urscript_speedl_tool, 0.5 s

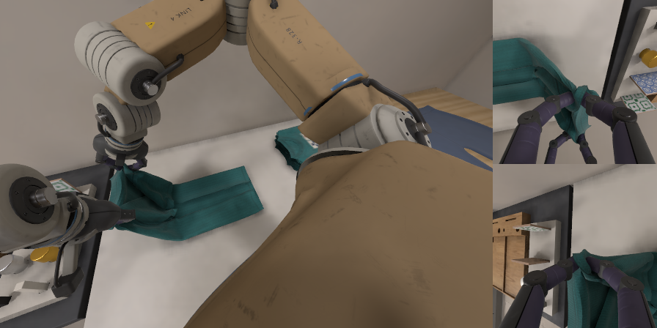R -329 328 270, -61 78 15, 78 55 29, 1, tips 0 1 145, 0 19 145. L -268 330 128, -28 90 33, -93 -16 -34, 1, tips 0 10 146, 0 -7 145. Base. Head -54 49. Camera 497, 0 76 65, 100 0 0

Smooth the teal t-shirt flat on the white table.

speedl(in_tool([-0.024, -0.006, 0.065, -0.17, 0.00, -0.06]), a=5) # right
rq_move(255) # right
set_thumb([0.000, 0.000, 0.000]) # right
set_index([0.000, 0.000, 0.000]) # right
speedl(in_tool([0.025, 0.036, 0.057, 0.06, 0.00, -0.03]), a=5) # left
rq_move(255) # left
set_thumb([0.000, 0.000, 0.000]) # left
set_index([0.000, 0.000, 0.000]) # left
set_base([0.000, 0.000, 0.000])
set_head([0.00, 0.00])
